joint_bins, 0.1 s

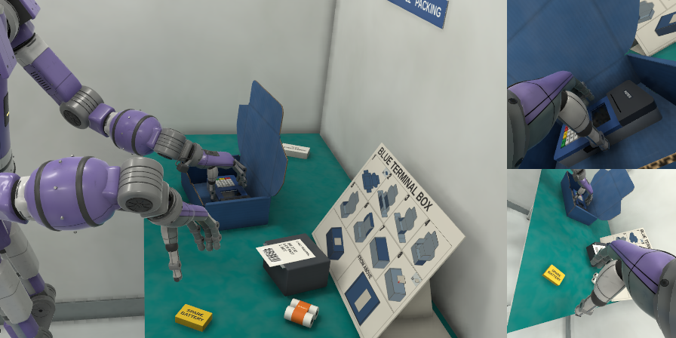R joints 22 60 8 78 86 -78 -75, 431 -491 1015, 21 -14 -97, 56 83 0, 88, tips 15 -4 125, 21 98 125, 4 99 125, -13 99 121. L joints 42 5 -47 67 -26 -53 67, 596 34 870, 37 5 -93, -92 -13 -37, 75, tips 15 9 124, 21 -84 127, 4 -78 125, -13 -78 121. Torso joints 531. Base. Camera 337 -1369 1646, 20 87 -45, 98 -19 6

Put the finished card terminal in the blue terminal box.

128 128 128 128 128 128 128 232 128 128 128 128 128 128 128 128 128 128 128 128 130 127 128 123 128 131 128 197 128 128 128 128 128 128 128 128 128 128 128 128 128 128 128 128
